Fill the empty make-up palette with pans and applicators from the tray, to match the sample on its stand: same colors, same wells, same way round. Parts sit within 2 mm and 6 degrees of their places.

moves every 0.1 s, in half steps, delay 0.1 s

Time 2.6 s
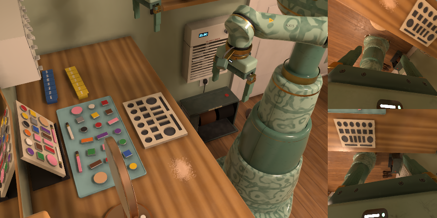C544 R485636497500600499438500578110e527555551 L551649421500600499438501578110e621585409

hold
L512500487
L529500465
L544500442
L556500431
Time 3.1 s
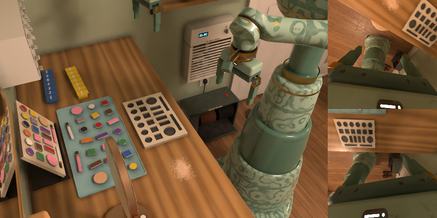C544 R485636497500600499437500578110e527555551 L556649414500600499438501578110e627588405

R502498499 L556500431
R502498501 L549502440
L531500459
L513500483
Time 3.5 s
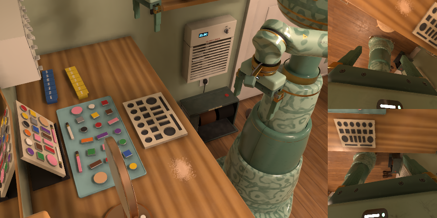C544 R485636496500600499437500578110e527555551 L566649402500600499438500578110e638590398

hold
hold
hold
B500498504
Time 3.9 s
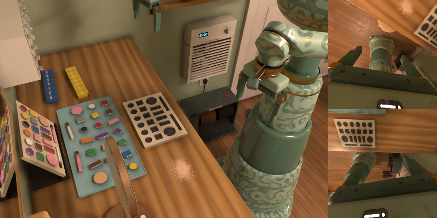C544 R485636497500600499437500578110e527555551 L566649402500600499438501578110e638590398

B500494515
B500488529
B500483542
B501478554
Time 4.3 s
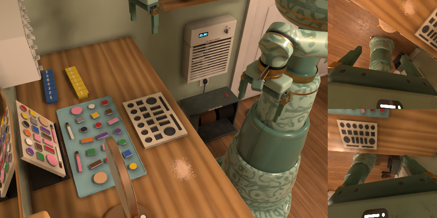C544 R480635489500600500432500573110e517555547 L569649401500600499432501573110e641590403

B501474564
B501471571
B502470574
B502470574
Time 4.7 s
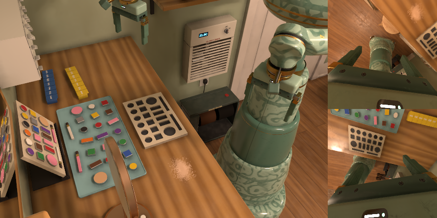C544 R471636468500600499418500557110e496555532 L576649400500600499419501558110e645590416

B501471571
B501473564
B501477555
B501482544
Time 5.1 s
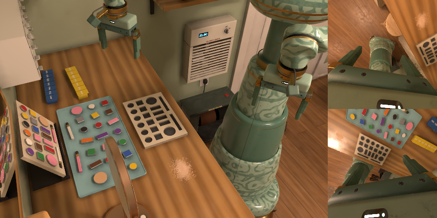C544 R466636447500600500409500541110e478555514 L581649400501600499409501541110e647590429

B500488530
B500494515
hold
hold
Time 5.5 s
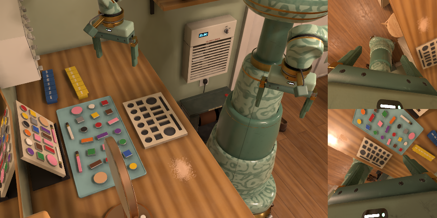C544 R465636440500600500406500535110e473555508 L583649400501600499407501536110e647590433

hold
hold
hold
R501498499
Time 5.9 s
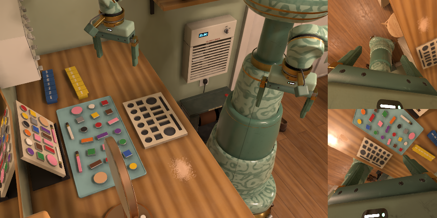C544 R465636440500600499407500536110e473555508 L583649400501600499407501536110e647590433

R502490493500504500500
R501476483500508500500e492486488
R498464474497512500500e485474484
R495452469497518500500e482468478
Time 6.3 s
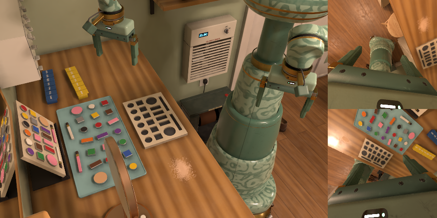C544 R465631437500600499409500540110e472552506 L584649400501600499407501536110e647590433

R496442466499522499500e481462474
R494430467500528500500e480454475
R493424471500532500500e480448478
R488420478500534500500e481444482
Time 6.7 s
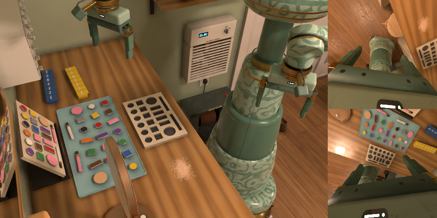C544 R464617430500600498418501558110e468543501 L584649400501600499407501536110e647590433

R488420487500536500500e483444491
R487424495501538501500e486446494
R489430500503540500500e489448500
R491436505501538499500e491454503
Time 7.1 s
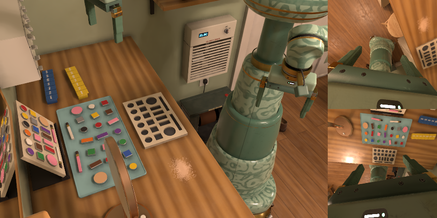C544 R461601428498600499438500578110e465531500 L583649400501600499407501536110e647590433

R493444510501534499500e493456507
R494454511501528499500e495466510
R495466510500522497500e497478506
R497478506500514497500e498484504
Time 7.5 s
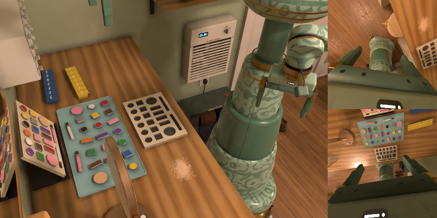C544 R460591430499600500456500590110e463524502 L584649400501600499407501536110e647590433

R498488504501508499500
hold
R501500499500500500500
R501500499
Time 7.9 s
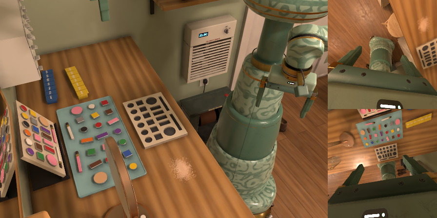C544 R459589431500600500460500591110e463523502 L583649400501600499407501536110e647590433

hold
hold
R501504501 L500504500
R501510501e501516501 L500512500e500510500
R500518500e501528501 L501518501e500520500
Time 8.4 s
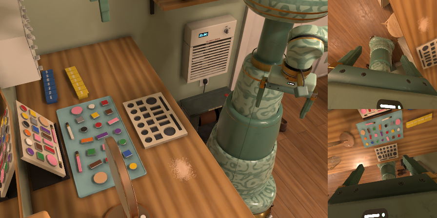C544 R459590431500600500459500591110e463524503 L583650400501600499407501536110e647590433

R500526500e500534500 L501524501e501530501
R500532500e500536500 L500530500e500534500
R500536500e500542500 L500538500e500540500
R500542500e500546500 L500544500e500542500
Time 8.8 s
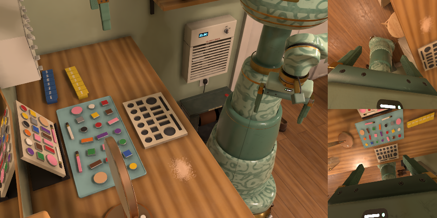C544 R459597431500600500459500591110e463532503 L583657400501600499407501536110e647598433

R501550501e500548500 L500550500e500542500
R501552501e500548500 L500552500e500542500
R500548500e500548500 L500548500e500542500
R500542500e500544500 L501540501e501542499
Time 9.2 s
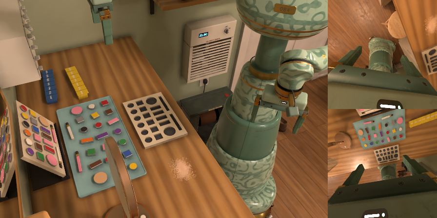C544 R459608431500600500459500591110e464542503 L583668400501600499407501536110e647607433

R501538501e500542500 L501538501e501542499
R501538501e499542501 L501540499e500542500
R500540500e500544500 L500542500e500542500
R500540500e500544500 L501540501e500542500
